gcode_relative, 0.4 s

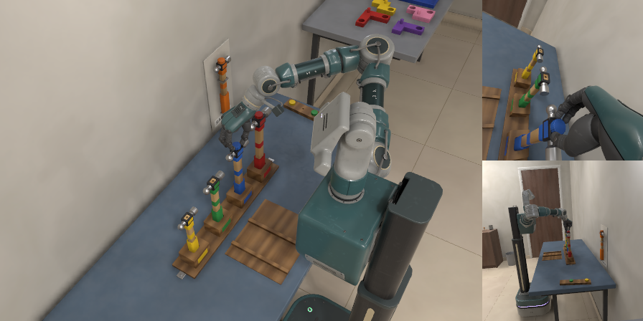R 458 -145 290, 4 4 -100, 48 88 5, 21, tips 15 28 125, 24 64 125, 5 65 125, -10 43 56, -22 41 51. Base. Camera -132 639 1304, 40 -54 -74, -83 -55 -4

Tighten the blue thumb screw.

G91 G1 X0.2 Y-0.1 Z-0.1 A-0.7 B0.3 C32.7 S29.4
M100 (thumb) 0.3 -6.5 0.3
M100 (index) 0.2 6.4 0.1
M100 (middle) 0.2 5.8 0.2
M100 (ring) 0.4 -0.6 1.1
